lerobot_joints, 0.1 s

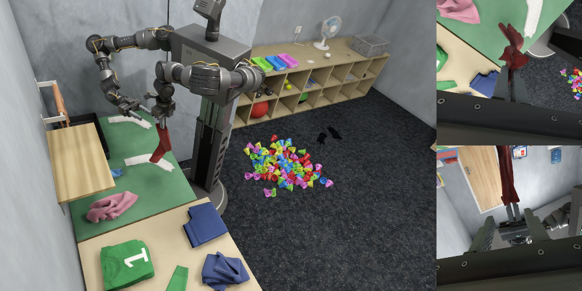R joints 63 59 -106 119 10 30 -126, 390 -112 1177, 0 100 0, -100 0 0, 49. L joints 111 1 -104 117 -68 12 116, 389 12 1188, 0 0 -100, -100 0 0, 6. Torso joints 937. Base. Camera 1138 690 2058, -65 -32 -69, -56 81 15
{"right_j1.pos": 63.3, "right_j2.pos": 58.8, "right_j3.pos": -106.1, "right_j4.pos": 118.9, "right_j5.pos": 9.6, "right_j6.pos": 30.4, "right_j7.pos": -125.7, "right_grip.pos": 45, "left_j1.pos": 110.9, "left_j2.pos": 0.6, "left_j3.pos": -104.2, "left_j4.pos": 117.5, "left_j5.pos": -68.2, "left_j6.pos": 12.1, "left_j7.pos": 116.4, "left_grip.pos": 5, "t1.pos": 937.4, "forward.pos": 0.0, "left.pos": 0.0, "turn_left.pos": 0.0}

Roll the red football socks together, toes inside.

{"right_j1.pos": 60.4, "right_j2.pos": 56.4, "right_j3.pos": -105.4, "right_j4.pos": 117.5, "right_j5.pos": 12.8, "right_j6.pos": 31.4, "right_j7.pos": -126.3, "right_grip.pos": 54, "left_j1.pos": 110.9, "left_j2.pos": 0.6, "left_j3.pos": -104.2, "left_j4.pos": 117.5, "left_j5.pos": -68.2, "left_j6.pos": 12.1, "left_j7.pos": 116.5, "left_grip.pos": 0, "t1.pos": 937.4, "forward.pos": 0.0, "left.pos": 0.0, "turn_left.pos": 0.0}
